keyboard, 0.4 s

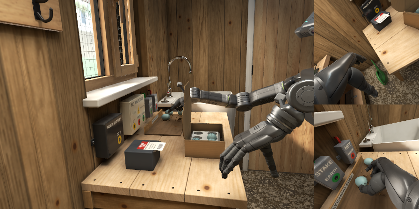R 70 330 1346, -74 64 19, 24 0 97, 32, tips 15 15 124, 15 79 126, 7 43 74, -10 40 66, -22 39 60. L 217 291 495, 0 100 0, 97 0 -24, 96, tips 15 12 123, 21 -106 124, 4 -106 125, -13 -107 122, -28 -104 102. Base. Camera 1209, -1 21 98, 100 5 0

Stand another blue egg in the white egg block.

R> a6 f15 w2 e1
